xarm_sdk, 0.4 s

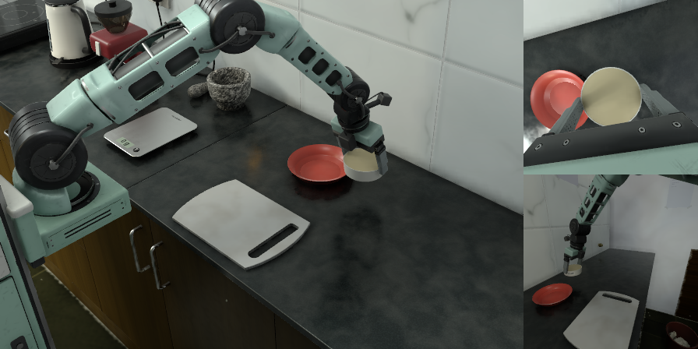R 872 -295 909, 31 0 -95, 0 -100 0, 98. Camera -147 -1098 1790, 54 61 -58, 73 -68 -5
arm.set_servo_cartesian([871.9, -295.1, 908.8, 179.9, -18.1, 0.1])
arm.set_gripper_position(761)

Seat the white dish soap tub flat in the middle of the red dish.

arm.set_servo_cartesian([869.7, -193.7, 905.2, 179.9, -18.1, 0.2])
arm.set_gripper_position(742)
